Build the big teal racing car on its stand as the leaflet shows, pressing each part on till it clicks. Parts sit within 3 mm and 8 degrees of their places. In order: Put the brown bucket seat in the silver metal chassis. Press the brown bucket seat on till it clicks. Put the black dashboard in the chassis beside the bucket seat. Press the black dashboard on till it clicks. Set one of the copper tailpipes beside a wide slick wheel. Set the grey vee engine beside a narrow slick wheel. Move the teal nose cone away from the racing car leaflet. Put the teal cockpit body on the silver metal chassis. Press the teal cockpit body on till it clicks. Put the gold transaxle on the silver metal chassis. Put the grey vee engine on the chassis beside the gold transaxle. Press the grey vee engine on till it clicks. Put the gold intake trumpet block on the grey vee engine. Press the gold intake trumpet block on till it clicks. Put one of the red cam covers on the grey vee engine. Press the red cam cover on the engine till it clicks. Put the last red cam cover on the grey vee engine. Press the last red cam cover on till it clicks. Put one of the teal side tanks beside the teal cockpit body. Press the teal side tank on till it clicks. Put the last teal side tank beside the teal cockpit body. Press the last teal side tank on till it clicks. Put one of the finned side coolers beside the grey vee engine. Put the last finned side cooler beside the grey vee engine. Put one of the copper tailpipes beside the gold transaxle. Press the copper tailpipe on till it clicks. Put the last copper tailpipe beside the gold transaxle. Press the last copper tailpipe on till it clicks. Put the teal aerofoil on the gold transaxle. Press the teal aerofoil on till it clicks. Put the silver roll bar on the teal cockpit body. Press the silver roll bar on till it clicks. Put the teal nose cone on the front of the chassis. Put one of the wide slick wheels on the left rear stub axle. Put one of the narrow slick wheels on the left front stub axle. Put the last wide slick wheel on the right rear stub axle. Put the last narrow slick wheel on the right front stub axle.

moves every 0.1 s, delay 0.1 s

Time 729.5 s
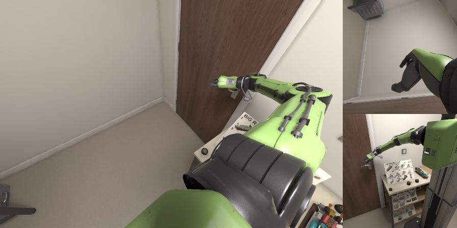C552 R566627403473567569405470492040t515509624i515584625m506543574r490540566e598568309 E462552

B438500499
B444500499
B454500499
B466500499
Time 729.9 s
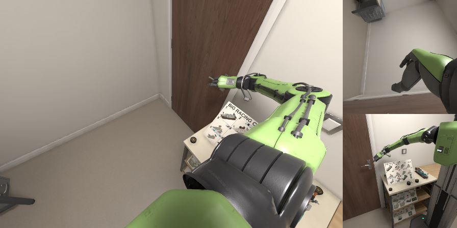C552 R566626403473567569405470492040t515509624i515584625m506543574r490540566e596568310 E462552

B480500500
R497502504499500500500 B492500498
B500500489
B501500473
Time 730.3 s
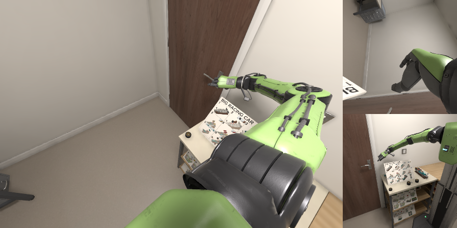C552 R566626403472568568405469492040t515509624i515584625m506543574r490540566e596568311 E462552

R501499499 B501500457
R504499497 B500500444
R504499497 B500500434
B500500428
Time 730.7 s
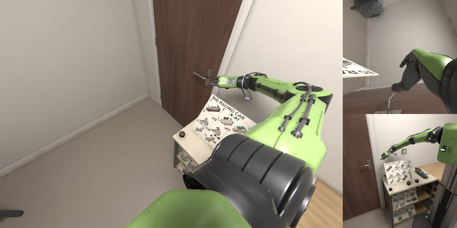C552 R566626403472568568405470492040t515509624i515584625m506543574r490540566e598568309 E462552

R499500500 B500500426
R499500500 B500500428
B500500433
B500500442
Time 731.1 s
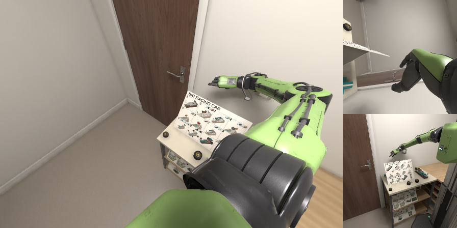C552 R566626403472568568405469492040t515509624i515584625m506543574r490540566e598568309 E462552

B500500454
R497500500 B500500469
B500500485
R496499501
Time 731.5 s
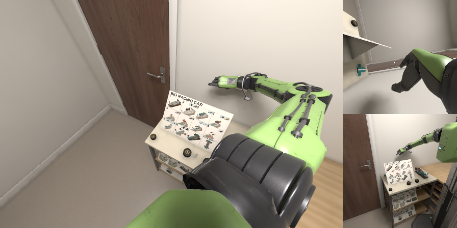C552 R566626403472568568405469492040t515509624i515584625m506543574r490540566e596568311 E462552

hold
hold
hold
hold
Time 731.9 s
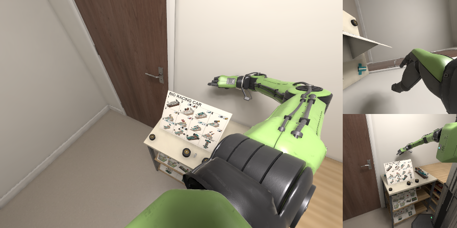C552 R566626403472568568405469492040t515509624i515584625m506543574r490540566e596567311 E462552

R500500500
R499503500e500504500
R499508500e500509500
R500514500e500515500
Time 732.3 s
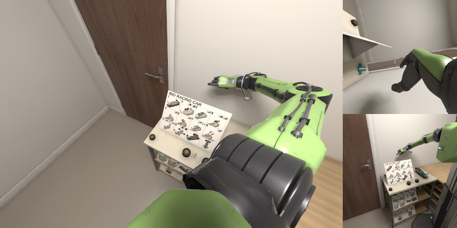C552 R566626403472568568405469492040t515509624i515584625m506543574r490540566e596568311 E462552

R500519500e500519500
R500523500e500522500
R500527500e500525499
R500528500e500526498
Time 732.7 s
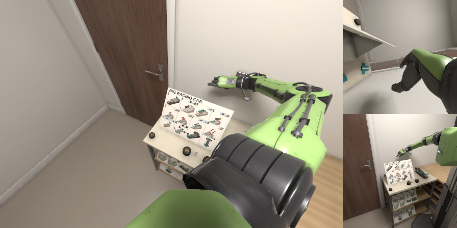C552 R566626403473568568405470492040t515509624i515584625m506543574r490540566e596569311 E462552

R500526500e500525499
R500524501e500524500
R500523501e500523500
R500524501e500524500
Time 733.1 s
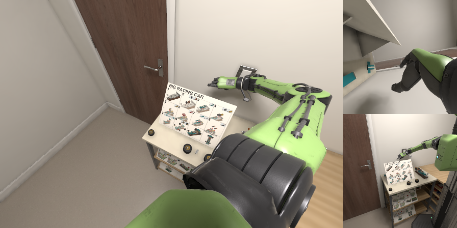C552 R566627403473568569405470492040t515509624i515584625m506543574r490540566e596569311 E462552

R500524501e500524500
R500524501e500524500
R500524501e500523500
R500523501e500523500
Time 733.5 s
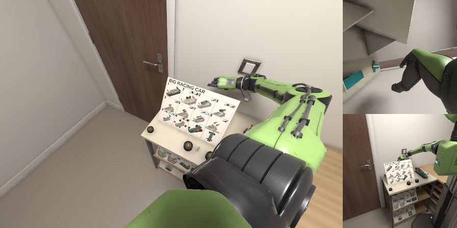C552 R566627403473568569405470493040t515509624i515584625m506543574r490540566e596570311 E462552

R500525501e500524500
R500524501e500523500
R500525501e500524500
R500524501e500523500
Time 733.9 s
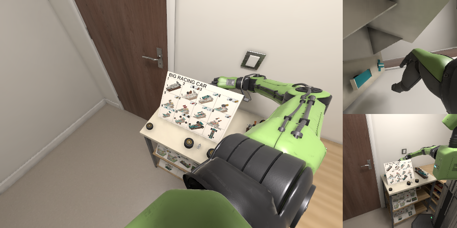C552 R566627403473568569405470493040t515509624i515584625m506543574r490540566e596570311 E462552

R500523501e500523500
R499523501e500523500
R500523501e500523500
R500523500e500523500
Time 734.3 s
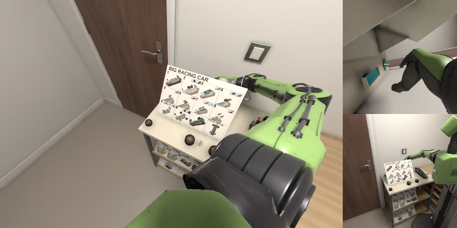C552 R566627403473568569405470493040t515509624i515584625m506543574r490540566e596569311 E462552

R500520500e500522501
R500516501e500518501
R500510501e500512501
R499505500
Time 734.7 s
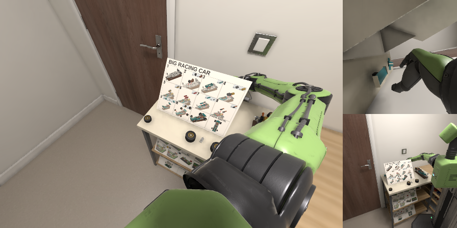C552 R566626403472568568405469492040t515509624i515584625m506543574r490540566e596568311 E462552

R499501499
hold
hold
hold
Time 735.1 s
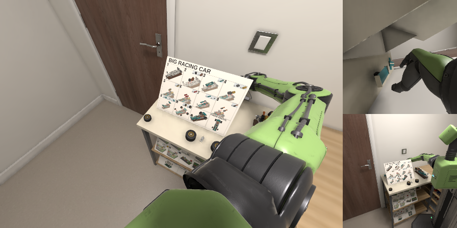C552 R566626403472568568405469492040t515509624i515584625m506543574r490540566e596567311 E462552

R501504502500503500500
R501508504500505499500
R502511506500507498500
R502511506500508498500
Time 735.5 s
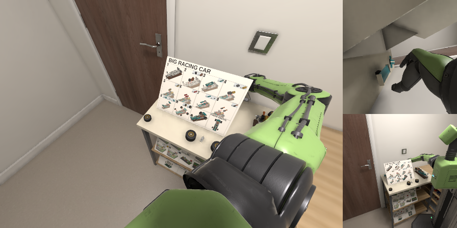C552 R566629405478568570404471498040t515509624i515584625m506543574r490540566e596569311 E462552

R502509505500507499500
R501506504500505499500
R501504502
hold
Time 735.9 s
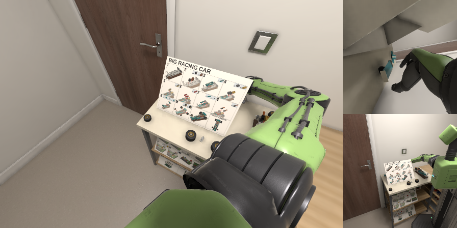C552 R567631407484568571404472505040t515509624i515584625m506543574r490540566e596570310 E462552

hold
hold
R498499500
R497499501501499500500
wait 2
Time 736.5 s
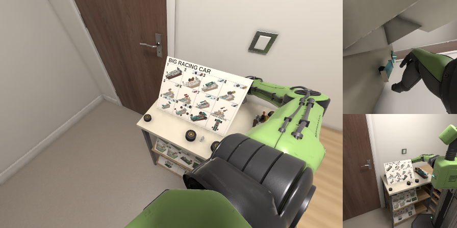C552 R567631407484568572404472504040t515509624i515584625m506543574r490540566e596570310 E462552

hold
hold
R499502500
R499508500e500507500
R500516500e500515500
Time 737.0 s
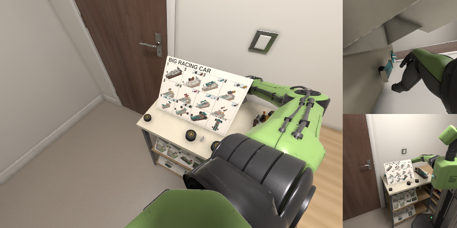C552 R567631407484568572404472504040t515509624i515584625m506543574r490540566e596571310 E462552

R500520500e500519500
R500518500e500517500
R500510500
hold
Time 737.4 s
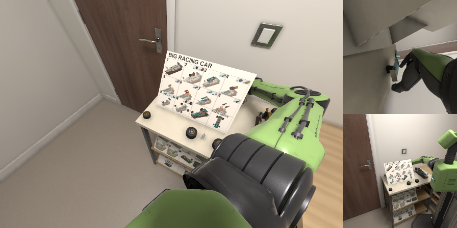C552 R566631407484568572404472504040t515509624i515584625m506543574r490540566e596571310 E462552

hold
hold
hold
hold
hold
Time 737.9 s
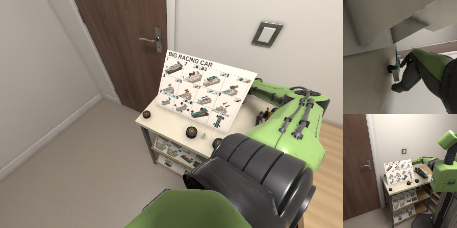C552 R567631407484568572404472504040t515509624i515584625m506543574r490540566e596571310 E462552

R500502500
R500503500
R500504501
R500503501
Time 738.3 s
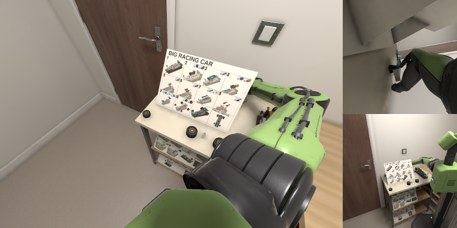C552 R567631407484568572404472504040t515509624i515585625m506543574r490540566e596570310 E462552

R500504500
R500504500
R500504500i501497500
hold
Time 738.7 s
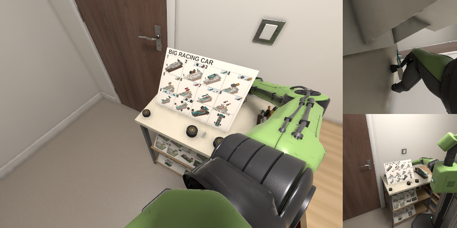C552 R567630407483567572404472504042t515509624i514588625m506543574r490540566e596570310 E462552

Ri502495500
R500500500500500500500i502494501
Ri502493501
hold
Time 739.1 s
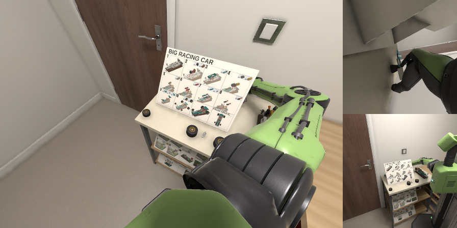C552 R566630407483567572404471504041t515509624i514586625m506543574r490540566e596570310 E462552

Ri502494500
Ri502494500
R503501499i502493500
R507500498499499500500
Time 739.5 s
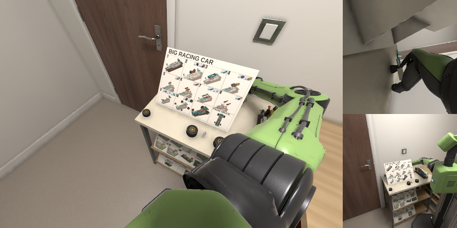C552 R567630407483567572404471504040t515509624i515584625m506543574r490540566e596570310 E462552

R509500496499498500500
R510500495499498500500
R509500495499498500500i501497500
R509501495i501498500
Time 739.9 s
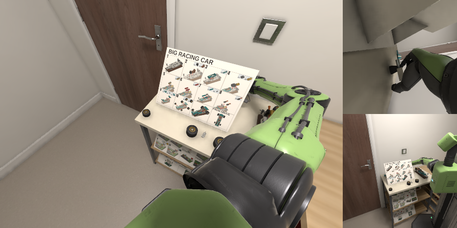C552 R570630405480568571404471502039t515509624i516582625m506543574r490540566e596570310 E462552

R509501495498499500500
R510500495497499499500i500499500
R509500495496499499500i500499500
R509500495496499499500i500500501
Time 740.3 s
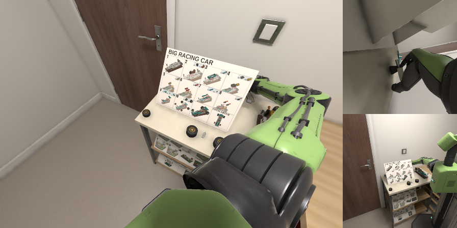C552 R574630403479571568404471501039t515509624i515582625m506543574r490540566e596569310 E462552

R509500495496499499500
R509499495497499499500i500499500
R509500495497499499500
R509500494496499499500
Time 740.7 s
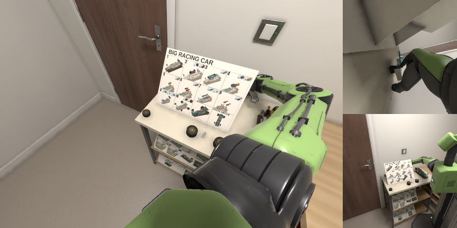C552 R578630401479574564404472501040t515509624i514585626m506543574r490540566e596567311 E462552

R509500494496499499500
R509500495497499499500i502496500
R509500495497499498500
R508500495496499498500
